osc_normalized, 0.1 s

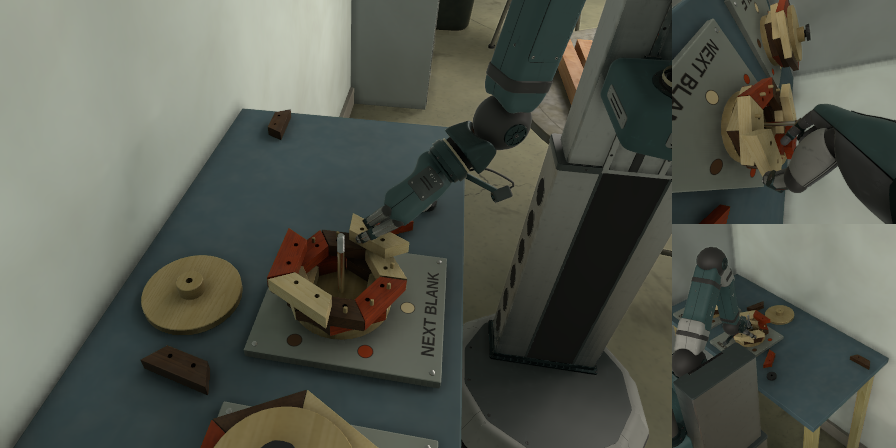R 272 -457 111, -20 -55 -81, 87 -48 11, 30, tips 14 16 124, 15 78 125, 7 44 68. Base. Camera 848 -402 631, -73 -15 -66, -19 98 -1

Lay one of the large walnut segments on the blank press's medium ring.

[-0.112, -0.072, 0.030, 0.024, -0.010, -0.078, 0.38, 0.000, 0.000, 0.000, 0.000, 0.000, 0.000, 0.000, -0.001, 0.009, 0.000, 0.000, 0.000]
